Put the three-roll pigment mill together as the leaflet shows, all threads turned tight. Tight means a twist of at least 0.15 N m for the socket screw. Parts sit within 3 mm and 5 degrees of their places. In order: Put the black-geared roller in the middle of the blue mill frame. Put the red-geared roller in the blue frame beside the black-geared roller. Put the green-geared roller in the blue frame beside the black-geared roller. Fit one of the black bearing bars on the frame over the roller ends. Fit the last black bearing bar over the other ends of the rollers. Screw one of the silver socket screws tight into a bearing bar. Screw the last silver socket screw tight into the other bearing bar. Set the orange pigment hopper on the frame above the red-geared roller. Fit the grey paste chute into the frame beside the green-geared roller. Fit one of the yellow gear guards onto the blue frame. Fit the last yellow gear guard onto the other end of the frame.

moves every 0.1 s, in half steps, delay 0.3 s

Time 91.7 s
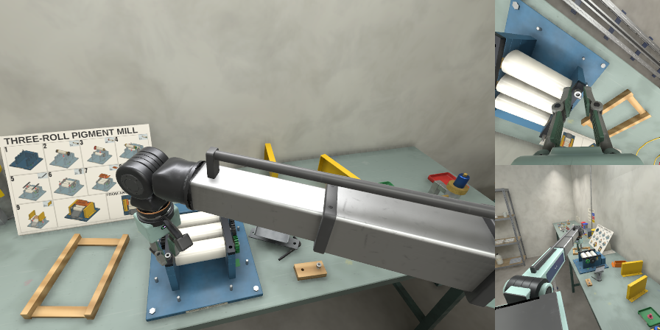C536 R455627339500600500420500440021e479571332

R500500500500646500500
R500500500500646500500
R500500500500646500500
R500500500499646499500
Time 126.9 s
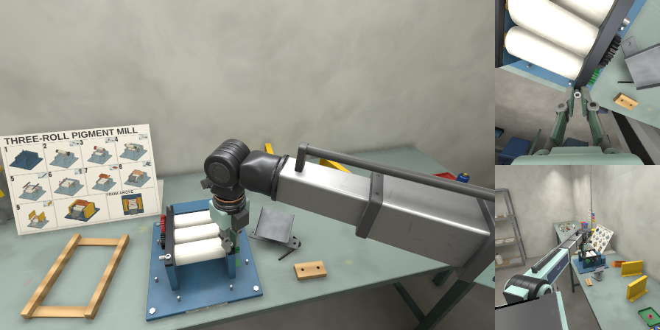C536 R490628347499600499586501551012e513571337

R499502501500612500500
R499504501500610500500
R499504501500610500500
R499502501500610500500
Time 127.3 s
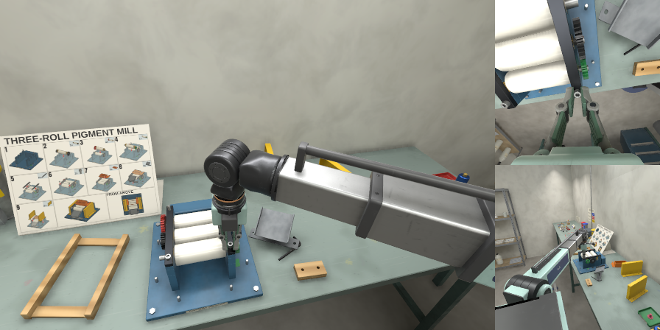C536 R490628347499600499599501490012e513571337

R499502501500612500500
R500504500500612500500
R501504501499612499500
R501504501499610499500
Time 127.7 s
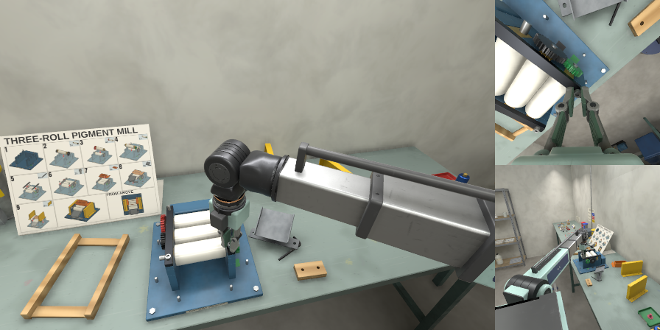C536 R490628347499600500574501433012e513571337

R501502501499610499500
R500502500500610500500
R500502500500590500500
R500502500500556500500
